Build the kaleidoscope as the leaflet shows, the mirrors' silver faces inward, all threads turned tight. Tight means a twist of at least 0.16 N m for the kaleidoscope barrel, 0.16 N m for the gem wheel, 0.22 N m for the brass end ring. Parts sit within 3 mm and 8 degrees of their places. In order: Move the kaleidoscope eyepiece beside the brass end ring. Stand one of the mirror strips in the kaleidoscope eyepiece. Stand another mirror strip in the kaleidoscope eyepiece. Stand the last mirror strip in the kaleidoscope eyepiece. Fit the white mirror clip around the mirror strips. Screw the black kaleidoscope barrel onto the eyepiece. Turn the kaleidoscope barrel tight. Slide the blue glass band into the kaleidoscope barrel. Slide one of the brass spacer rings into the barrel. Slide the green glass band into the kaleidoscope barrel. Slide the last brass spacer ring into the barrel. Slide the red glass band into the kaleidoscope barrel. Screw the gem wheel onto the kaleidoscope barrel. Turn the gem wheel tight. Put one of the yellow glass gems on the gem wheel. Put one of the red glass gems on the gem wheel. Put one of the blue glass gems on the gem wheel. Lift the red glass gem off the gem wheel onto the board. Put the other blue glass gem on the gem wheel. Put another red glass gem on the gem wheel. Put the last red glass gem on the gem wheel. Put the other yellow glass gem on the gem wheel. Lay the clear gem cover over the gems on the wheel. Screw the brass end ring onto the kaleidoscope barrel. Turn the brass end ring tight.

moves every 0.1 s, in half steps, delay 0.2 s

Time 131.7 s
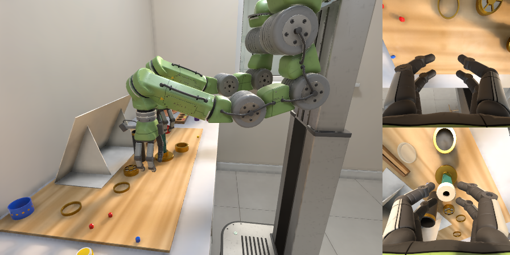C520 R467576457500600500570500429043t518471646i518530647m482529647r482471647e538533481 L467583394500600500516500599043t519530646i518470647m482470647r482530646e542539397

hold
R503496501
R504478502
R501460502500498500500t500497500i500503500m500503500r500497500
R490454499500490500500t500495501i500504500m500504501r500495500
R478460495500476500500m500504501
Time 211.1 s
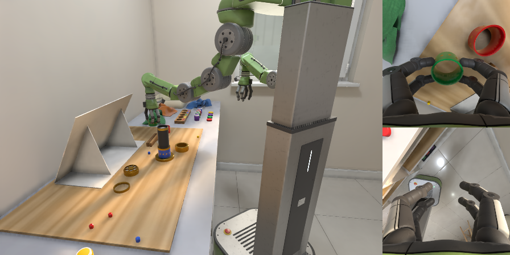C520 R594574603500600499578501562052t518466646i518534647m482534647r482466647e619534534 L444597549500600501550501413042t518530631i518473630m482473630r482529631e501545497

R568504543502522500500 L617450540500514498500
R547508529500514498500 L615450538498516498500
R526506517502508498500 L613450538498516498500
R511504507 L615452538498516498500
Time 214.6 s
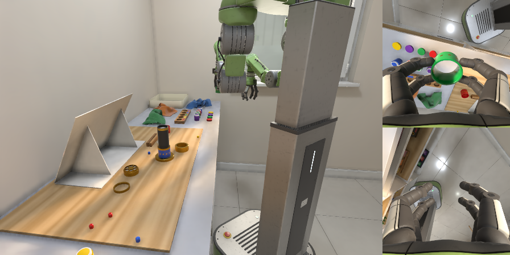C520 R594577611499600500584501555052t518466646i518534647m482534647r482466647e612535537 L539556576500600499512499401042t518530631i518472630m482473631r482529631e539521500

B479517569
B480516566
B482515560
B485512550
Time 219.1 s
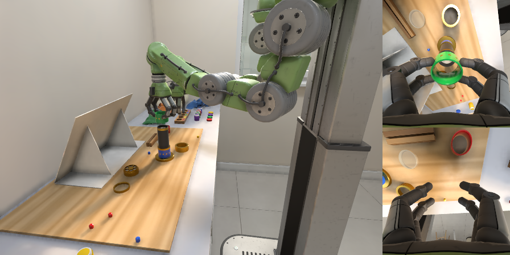C520 R481576522500600500519500598052t518466646i518534647m482534647r482466647e546535486 L467563457500600500580500440042t518530631i518472630m482473631r482529631e522525408

L502530496e502510496
L501524497t500495498i500509498m500509497r500490497
L502522499
L503524498
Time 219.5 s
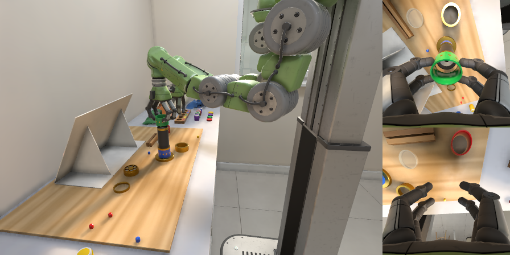C520 R481576522500600500519500598052t518466646i518534647m482534647r482466647e546535486 L468569457500600500580500440042t518530630i518472631m482473631r482529630e522528407

L503538498
L501550497
L501558497
L502558496
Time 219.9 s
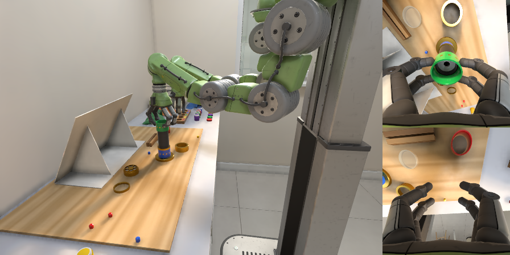C520 R481576522500600500519500598052t518466646i518534647m482534647r482466647e546535486 L468576457500600500580500440042t518530630i518472631m482473631r482529630e523534406

L503554498
L503548498r500489496
L503536498r500490497
L501522497
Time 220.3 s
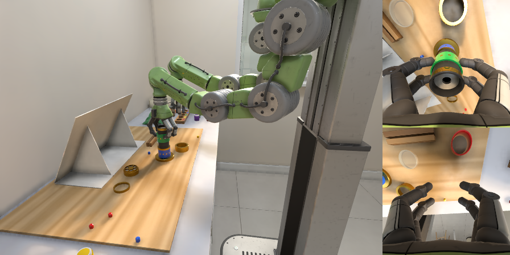C520 R481576522500600500519500598052t518466646i518534647m482534647r482466647e546535486 L468588457500600500580500440042t518530630i518472631m482473631r482529630e524540406

L501508497
hold
hold
hold
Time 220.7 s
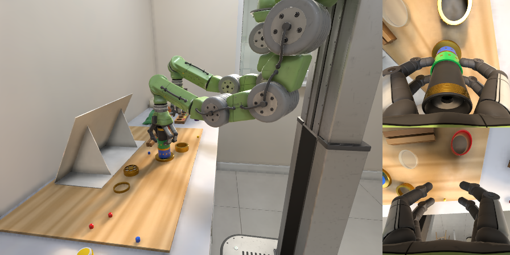C520 R481576522500600500519500598052t518466646i518534647m482534647r482466647e546535486 L467593457500600500580500440042t518530630i518472631m482473631r482529630e524542405

hold
Lt500498499i500504499m500505499r500495499
Lt500499500i500501500m500501500r500499500
L502496499t500501500i500499500m500499500r500501500
Lt500502500i500498500m500498500r500502500
Lt500503500i500498500m500497500r500502500
L502496496t500503501i500497500m500497500r500503501
L502482496t500505506i500493506m500492506r500506507
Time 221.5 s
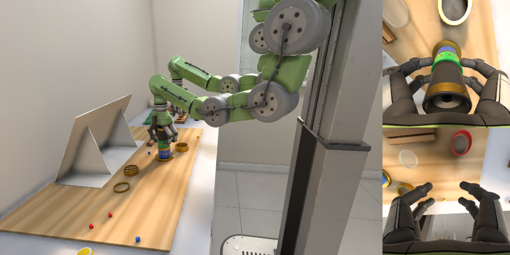C520 R481576522500600500519500598052t518466646i518534647m482534647r482466647e546535486 L467593457500600500580500440045t518532630i518470631m482471632r482531631e524542405

L502464499m500494505r500505505
L502438499t500502504i500496504
L502418499t500498498i500501499m500500499r500499499
L502414499t500498498m500501499
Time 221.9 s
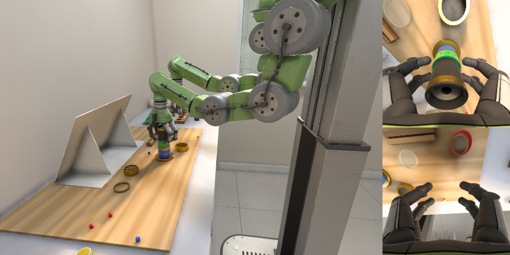C520 R481576522500600500519500598052t518466646i518534647m482534647r482466647e546535486 L468587457500600500580500440058t518537636i518463637m482464636r482537636e524539406

L502424496t500500499
L498442489499498498500t500501501
L490464478499496498500
Re498502501 L478488455500494500500e493486481
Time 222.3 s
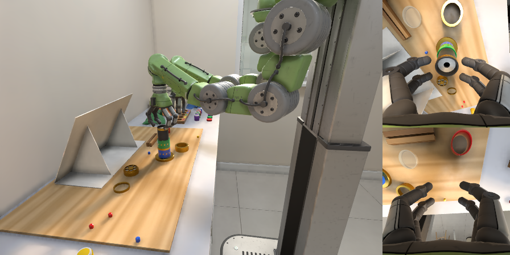C520 R481576522500600500519500598052t518466646i518534647m482534647r482466647e546535486 L468570457500600501580501440054t518535635i518465635m482464635r482535635e522530407

L467508433500490500500
L457528414500486500500
L452542402500484500500
L450550399500482500500
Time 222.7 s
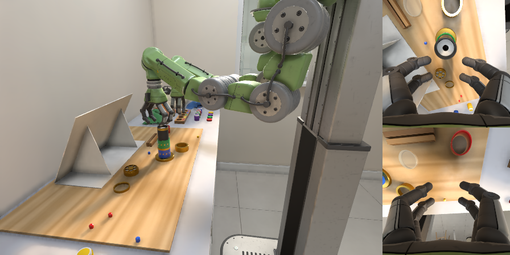C520 R481576522500600500519500598052t518466646i518534647m482534647r482466647e546535486 L461569446500600500584500445055t518536635i518465635m482464635r482535635e521530400

L448556400500482500500
L449560402498482501500
L450560404498480501500e480526465
L454558409498482501500e480518465
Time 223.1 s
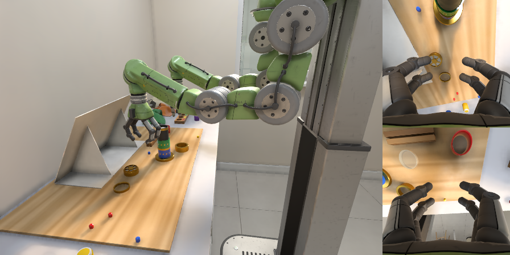C520 R481576522500600500519500598052t518466646i518534647m482534647r482466647e546535486 L450581424501600501590500457055t518536635i518465635m482464635r482535635e517538391

L458554415498486501500
L466544432499488503500
L475534450499492503500
L489528471501496502500
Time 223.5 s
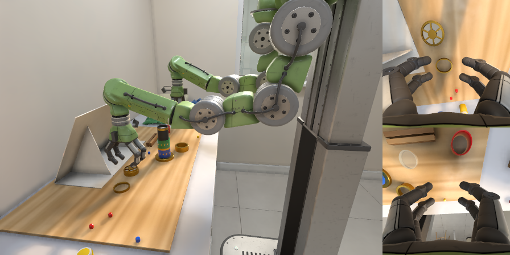C520 R481576522500600500519500598052t518466646i518534647m482534647r482466647e546535486 L440594405501600500595499468055t518536635i518465635m482464635r482535635e513541385

L498522489
L501512497
L502502499498500501500
hold
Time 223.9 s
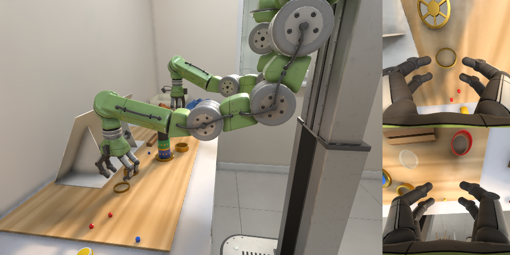C520 R481576521500600500519500598052t518466646i518534647m482534647r482466647e546535486 L437600400501600500596500471055t518536635i518465635m482464635r482535635e512543383

hold
hold
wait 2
L502516499
L502534499
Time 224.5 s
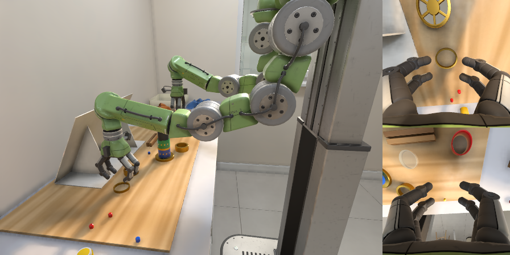C520 R481576522500600500519500598052t518466646i518534647m482534647r482466647e546535486 L437600400500600500596500471055t518536635i518465635m482464635r482535635e512543383

L503538498
L502532499
L502528499
L502524499t500498497i500503496m500503496r500497496
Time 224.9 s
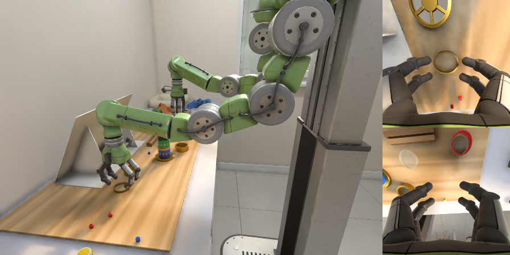C520 R481576522500600500519500598052t518466646i518534647m482534647r482466647e546535486 L437607400500600500596499471055t518536635i518465635m482464635r482535635e512546383

L503516498t500495495i500505495m500505495r500495495
L502508499m500505496
L502506499t500497498i500504499m500504499r500496499
L502504499i500505500m500505500r500495500
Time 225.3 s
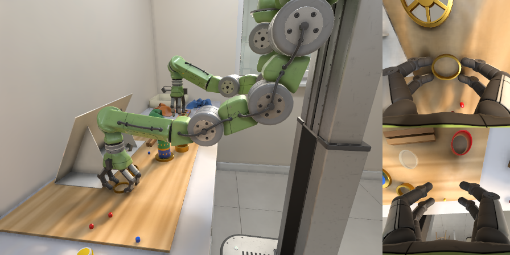C520 R481576522500600500519500598052t518466646i518534647m482534647r482466647e546535486 L437611400500600500596500471046t518532631i518469631m482469631r482531631e512547383

Lt500498500i500501500m500505500r500500501
Lt500497500i500499500m500500499r500501500
Lt500501501i500503499m500502499r500496499
Lt500499500i500507498m500506498r500492497
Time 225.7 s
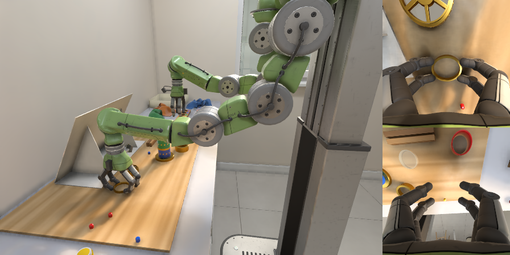C520 R481576522500600500519500598052t518466646i518534647m482534647r482466647e546535486 L437612400500600500596500471044t518530631i518470631m482472631r482530631e512547383

L502494499t500497499i500510497m500509497r500490497
L502488499i500508497r500491497
L502484499
L502484499m500507498
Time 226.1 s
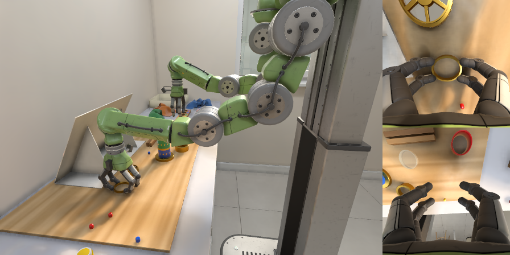C520 R481576522500600500519500598052t518466646i518534647m482534647r482466647e546535486 L437611400500600500596500471043t518531631i518472630m482473630r482529631e512547383

L502484499
L502484499
hold
hold
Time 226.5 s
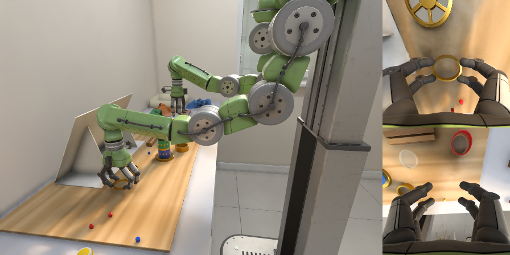C520 R481576522500600500519500598052t518466646i518534647m482534647r482466647e546535486 L437608400500600500596500471043t518531631i518472630m482473630r482529631e512546383

hold
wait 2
L506480506
L511462514500502500500
L520442532500504500500
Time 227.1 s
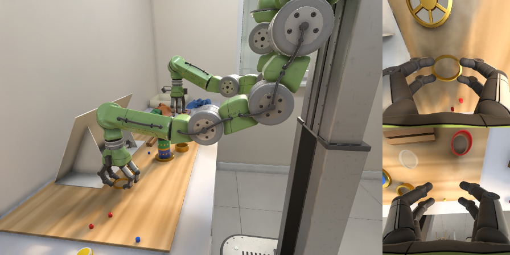C520 R481576522500600500519500598052t518466646i518534647m482534647r482466647e546535486 L437607400500600500596500471043t518531631i518472630m482473630r482529631e513546383

L531430552500504500500
L539420572500506500500
L548420586502508499500
L552422593502510499500
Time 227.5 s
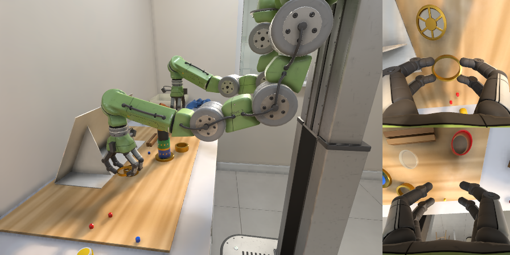C520 R481576521500600500519500598052t518466646i518534647m482534647r482466647e546535486 L442594409499600500595500469043t518531631i518472630m482473630r482529631e516542387

L554426596499510498500
L555430600499510498500
L555434600502510499500
L555442598502508499500
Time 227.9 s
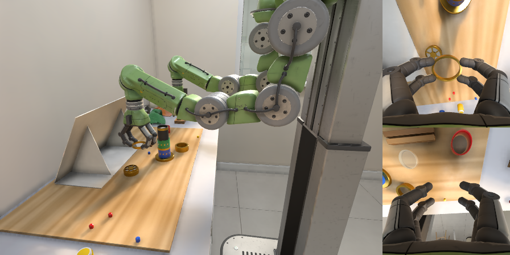C520 R481576522500600500519500598052t518466646i518534647m482534647r482466647e546535486 L453578429499600500592500462043t518531631i518472630m482473630r482529631e519535396

L553452594502508499500
L545466578502506499500
L535484558502504499500
L520504532
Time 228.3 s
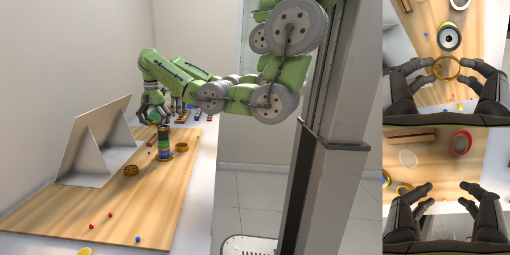C520 R481576522500600500519500598052t518466646i518534647m482534647r482466647e546535486 L464566451499600500590501456043t518531631i518472630m482473630r482529631e521529405

L508514509
L503512498
Le503478498
hold
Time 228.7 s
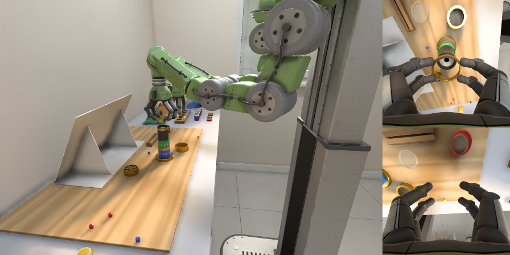C520 R481576522500600500519500598052t518466646i518534647m482534647r482466647e546535486 L468568457500600500589500455043t518531631i518472630m482473630r482529631e522530407

Lt500496498i500507498m500506499
hold
hold
hold
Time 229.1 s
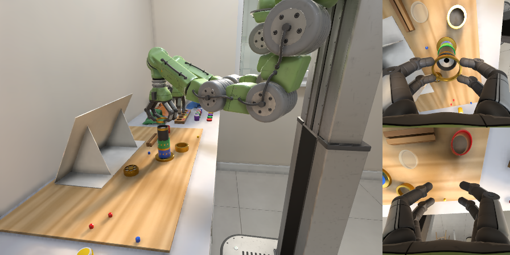C520 R481576522500600500519500598052t518466646i518534647m482534647r482466647e546535486 L468568457500600501589500455043t518530631i518472631m482472631r482529631e522530407

hold
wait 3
L502512499
L501526497
L502528496
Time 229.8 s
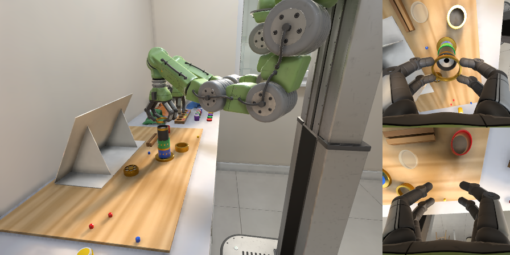C520 R481576522500600500519500598052t518466646i518534647m482534647r482466647e546535486 L468568457500600501589500455043t518530631i518471631m482472631r482529631e522531407

L502522496
L503518498
L503520498
L501532497
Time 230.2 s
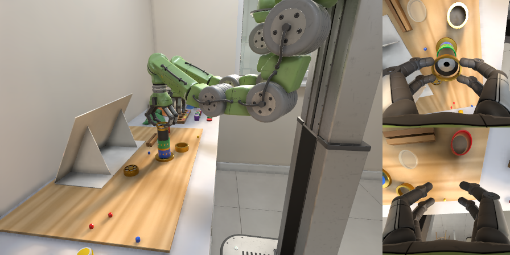C520 R481576522500600500519500598052t518466646i518534647m482534647r482466647e546535486 L468574457500600501589500455043t518530631i518471631m482472631r482529631e522535407

L501544497
L501544497
L502540499
L503532498
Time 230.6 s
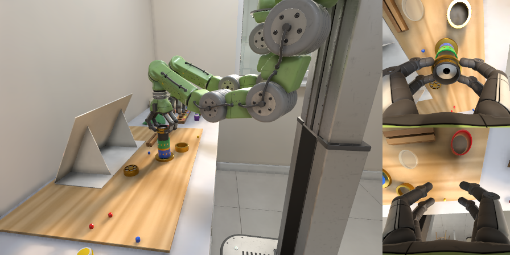C520 R481576522500600500519500598052t518466646i518534647m482534647r482466647e546535486 L468582457500600501589500455043t518530631i518471631m482472631r482529631e523541406

L503520498
Le503470498
L502500499
Le502464499
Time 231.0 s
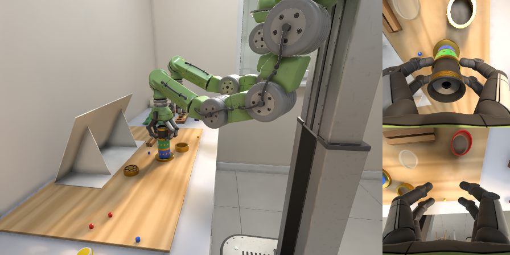C520 R481576522500600500519500598052t518466646i518534647m482534647r482466647e546535486 L468588457500600501589500455043t518530631i518471631m482472631r482529631e523544406

Le502464499
Le502464499
Le502464499
Le502464499
Le502464499
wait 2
R490500506500504500500t500497500i500503500m500503500r500497500 Li500506498m500505498r500494498
R475502516500508500500t500495500i500504500m500505500r500495500e472488516 L501496497t500499500i500502500m500502500r500498500
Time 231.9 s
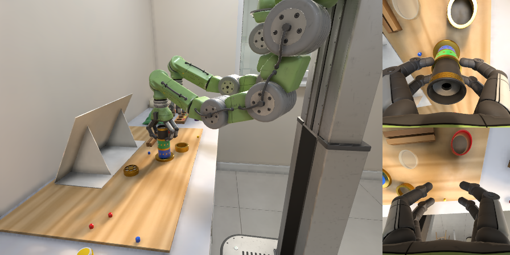C520 R481576522500600500519500598052t518466646i518534647m482534647r482466647e546535486 L468588457500600501589500455043t518530631i518471631m482472631r482529631e523544406

R457510530500516500500r500496500e457486525 Lt500501500i500499500m500499500r500501500
R444518538501522502500e450488530 Lt500502500
R437528543501524502500e442492535 Lt500502500i500498500m500498500r500502500e498500501
R437532543501526502500e440494536 L502496499t500503501i500497500m500497500r500502501e498494501
